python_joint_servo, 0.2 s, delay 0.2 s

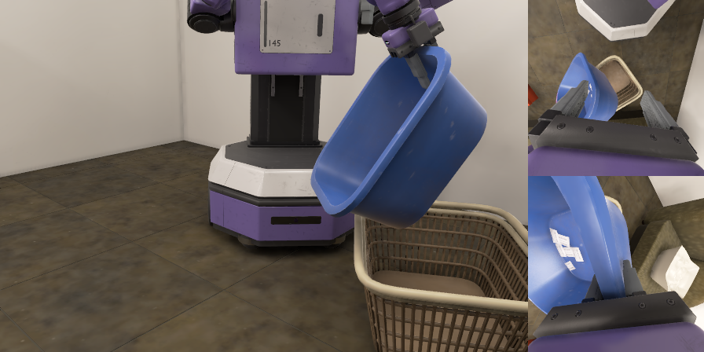R joints 123 -17 47 60 9 -54 52, 517 221 532, 0 55 -84, -1 84 55, 27. L joints 142 62 77 134 90 120 -122, 297 181 644, 0 0 -100, -46 89 0, 94. Torso joints 250. Camera 1405 -172 610, -95 7 -30, 7 100 2
right.servo_j([2.144, -0.294, 0.821, 1.045, 0.157, -0.942, 0.900])
right.gripper.move(0.027)
left.servo_j([2.483, 1.078, 1.346, 2.339, 1.564, 2.101, -2.123])
left.gripper.move(0.094)
torso.move(0.250)

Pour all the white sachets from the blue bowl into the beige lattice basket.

right.servo_j([2.054, -0.097, 0.952, 1.219, 0.154, -0.685, 0.630])
right.gripper.move(0.000)
left.servo_j([2.483, 1.077, 1.347, 2.340, 1.565, 2.101, -2.121])
